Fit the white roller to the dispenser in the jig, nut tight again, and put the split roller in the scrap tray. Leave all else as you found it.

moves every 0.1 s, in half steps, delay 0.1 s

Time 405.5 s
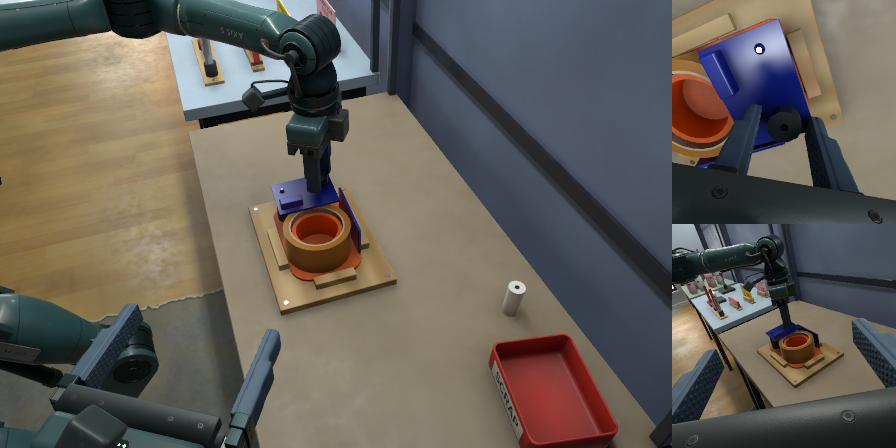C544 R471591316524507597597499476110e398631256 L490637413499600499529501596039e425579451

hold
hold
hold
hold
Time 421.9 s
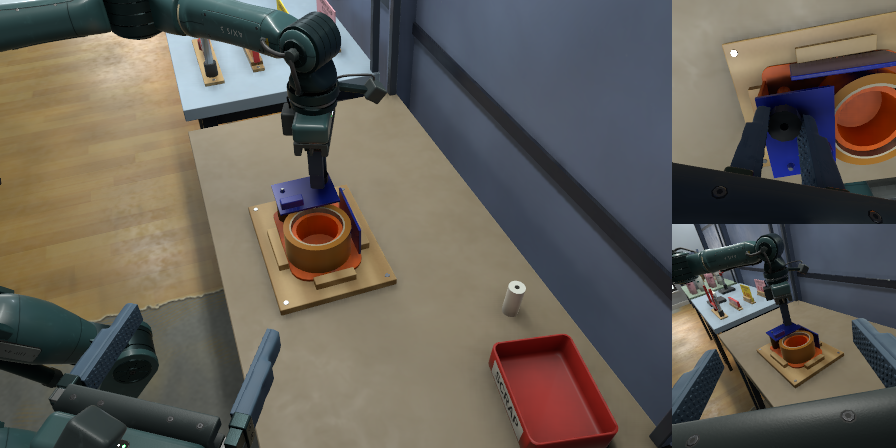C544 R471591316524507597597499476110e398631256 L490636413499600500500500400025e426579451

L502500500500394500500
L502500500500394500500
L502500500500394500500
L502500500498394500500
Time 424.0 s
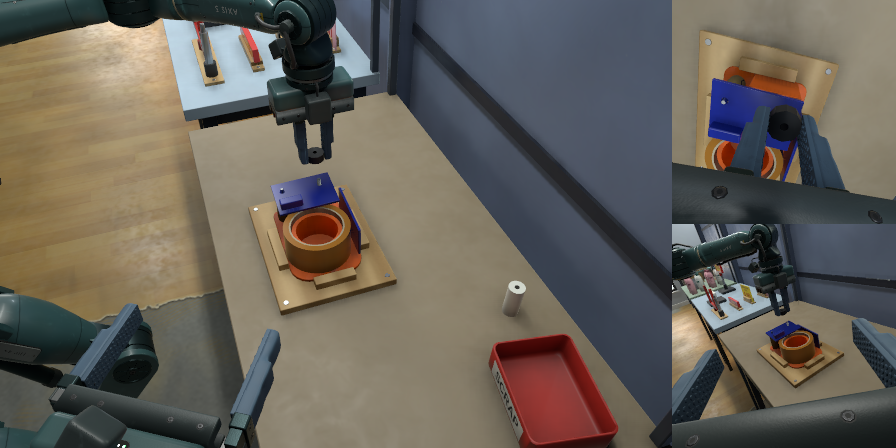C544 R471591316524507597597499476110e398631256 L489629418499600500596501527025e424576455

L484498550500538500500
L485500548500536500500
L485504548500536500500
L486506544500536500500
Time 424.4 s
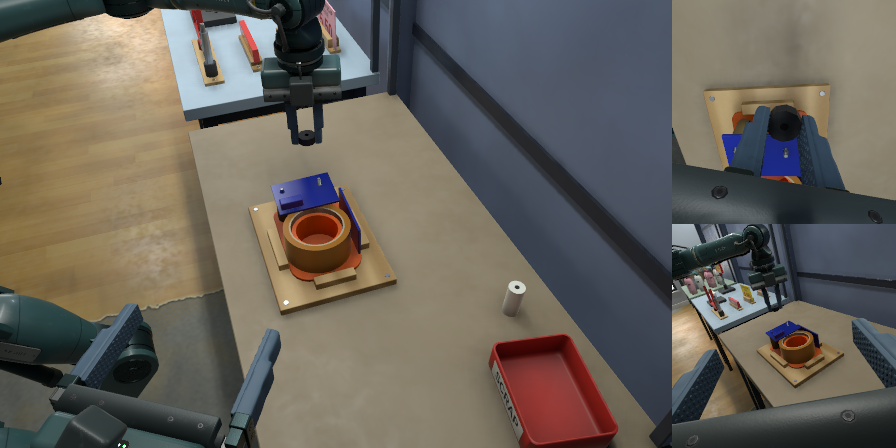C544 R471591316524507597597499476110e398631256 L485628429500600499600500499025e419576464

L489510540500536500500
L490518535500538500500
L491540531502536500500
L492560527502532499500
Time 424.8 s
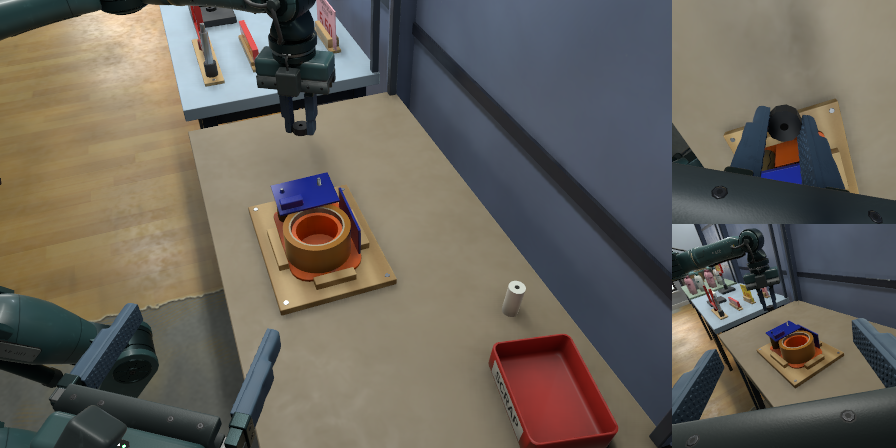C544 R471591316524507597597499476110e398631256 L483631438499600499596500471025e414578470

L496574518500530498500
L501580506500526500500
L501568502500520500500
L500550500500514500500
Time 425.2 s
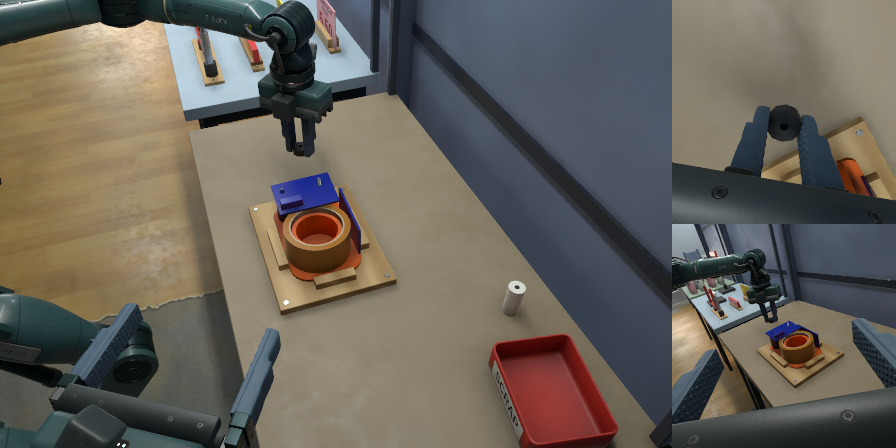C544 R471591316524507597597499476110e398631256 L481646442499600500586500450025e413585471

L500534500
L502524499500502500500
L500512500
hold
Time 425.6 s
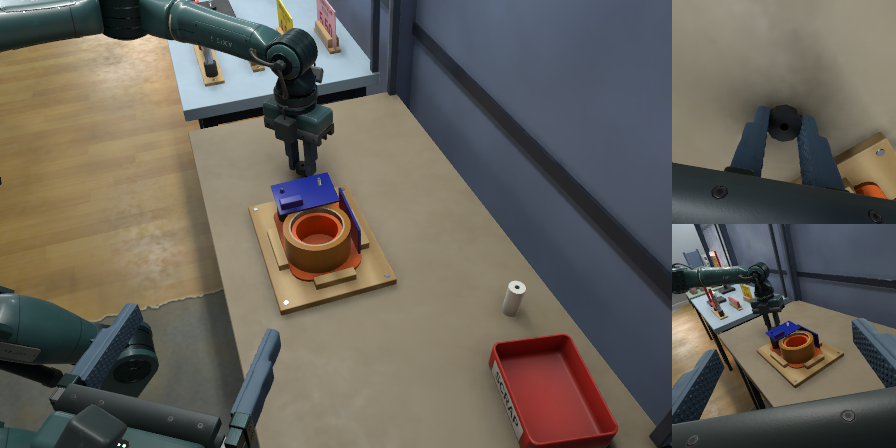C544 R471591316524507597597499476110e398631256 L481655442499600500583501444025e413589470

L500500500
hold
L500500500500500500519
L500500500
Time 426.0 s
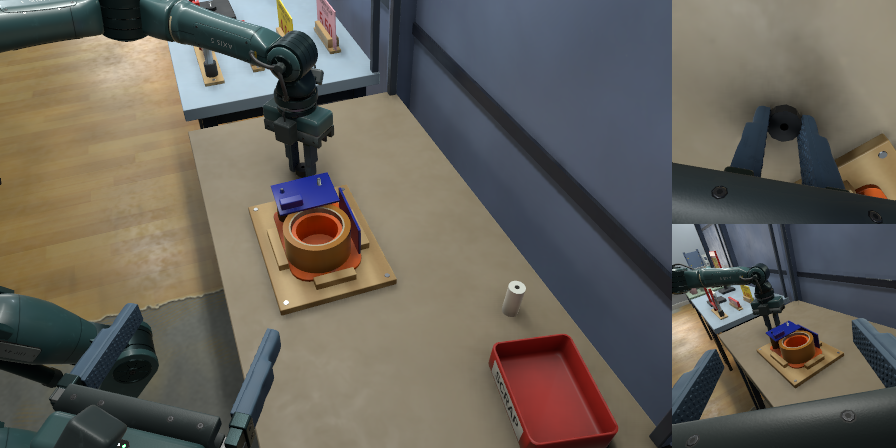C544 R471591316524507597597499476110e398631256 L481655442499600500583501444026e413589470

hold
hold
L500496500
L500478500e499482504
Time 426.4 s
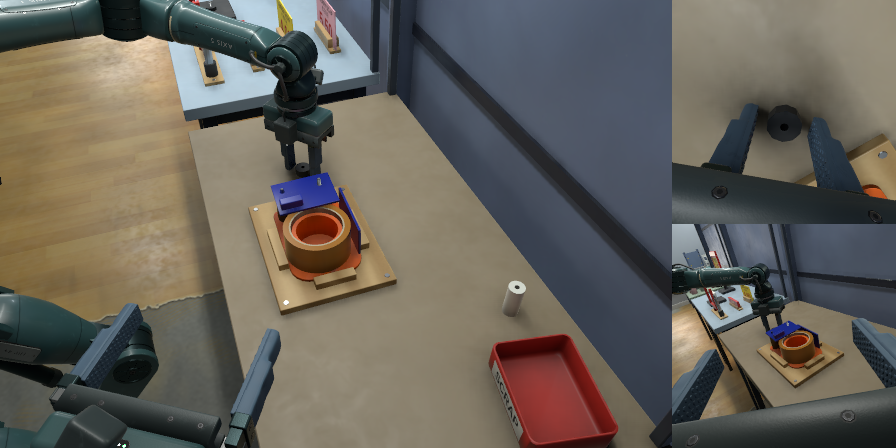C544 R471591316524507597597499476110e398631256 L481655442499600500583501444044e413589471

L500456498500500498500
L500444492506508493500
L499442485509514486500
L499442479513518480500
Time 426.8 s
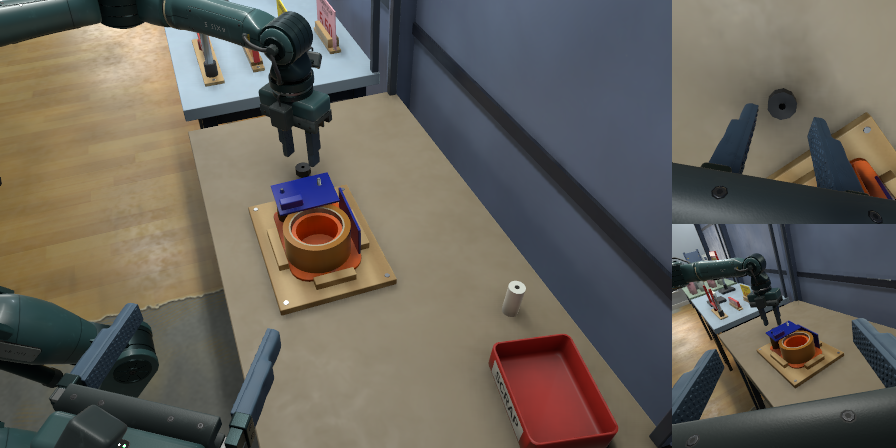C544 R471591316524507597597499476110e399631256 L481645441503600503580499441044e412584472

L500442475515522479500
L500446471517522479500
L499452469517522479482
L498460463518522477500
